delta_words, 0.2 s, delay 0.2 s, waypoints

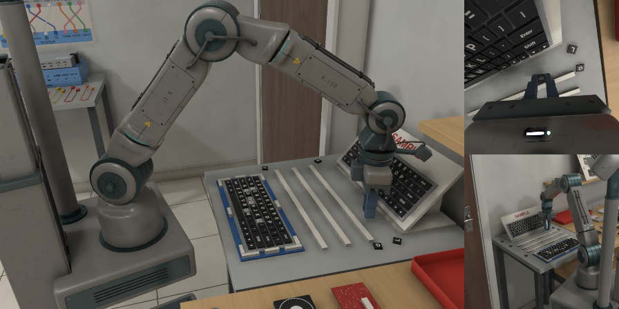R 274 486 694, 0 100 1, -17 1 -99, 16. Base. Camera 518, -2 44 90, 100 5 0

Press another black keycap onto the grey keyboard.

R left 89 up 18 away 47 cw 24 close 4 B500500500
